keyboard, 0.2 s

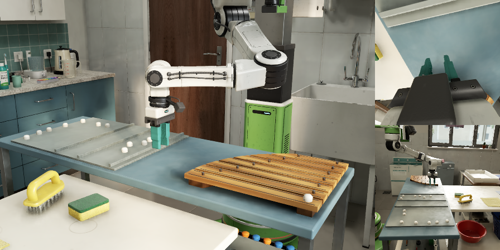R -86 393 1207, 0 100 0, 54 0 84, 33. Base. Camera 470, 0 27 96, 100 0 0

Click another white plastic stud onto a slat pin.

> a38 r1 w31
